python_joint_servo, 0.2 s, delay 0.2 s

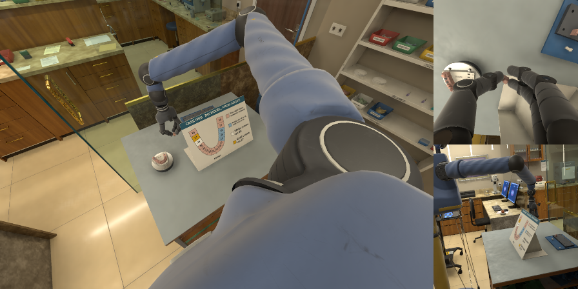R joints 92 45 -113 98 -72 -2 -126, 753 -340 1014, -2 -5 -100, -4 -100 5, 6, tips 0 -16 176, 15 12 177, -15 15 178. Torso joints 926. Base. Head -45 52. Camera 111 -61 1734, 43 -43 -79, -71 -71 0
arm.servo_j([1.614, 0.792, -1.978, 1.713, -1.249, -0.041, -2.192])
arm.gripper.move(0.006)
arm.move_thumb(0.000, -0.016, 0.176)
arm.move_index(0.015, 0.012, 0.177)
arm.move_middle(-0.015, 0.015, 0.178)
torso.move(0.926)
base.move(0.000, 0.000, 0.000)
head.move(-0.787, 0.906)

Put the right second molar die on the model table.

arm.servo_j([1.622, 0.714, -1.999, 1.780, -1.230, -0.058, -2.270])
arm.gripper.move(0.000)
arm.move_thumb(0.000, -0.012, 0.175)
arm.move_middle(-0.015, 0.009, 0.177)
